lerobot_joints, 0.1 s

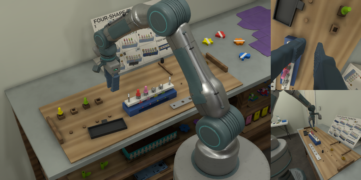R joints -6 29 100 -1 50 106, 580 56 135, 1 -1 -100, 99 -16 1, 24. Torso joints 191. Base. Camera -483 761 1174, 60 -47 -65, -64 -77 -4
{"j1.pos": -6.0, "j2.pos": 29.2, "j3.pos": 100.0, "j4.pos": -0.5, "j5.pos": 50.3, "j6.pos": 105.8, "grip.pos": 26, "t1.pos": 190.7, "forward.pos": 0.0, "left.pos": 0.0, "turn_left.pos": 0.0}

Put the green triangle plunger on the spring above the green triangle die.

{"j1.pos": -9.8, "j2.pos": 35.3, "j3.pos": 90.1, "j4.pos": 0.0, "j5.pos": 54.0, "j6.pos": 109.3, "grip.pos": 26, "t1.pos": 190.7, "forward.pos": 0.0, "left.pos": 0.0, "turn_left.pos": 0.0}
